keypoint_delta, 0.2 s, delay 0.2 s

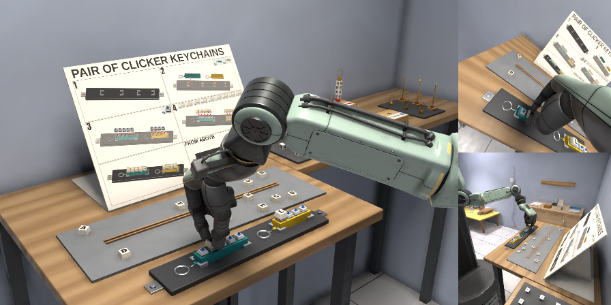R -29 433 707, 5 100 -3, -57 5 82, 4, tips 19 40 149, 21 74 151, 8 52 81, -13 50 71. Base. Camera 486, 0 38 93, 100 0 0

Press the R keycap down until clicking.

R500500500503500495496500505t500495500i499504500m500499507r500499508 B500500500
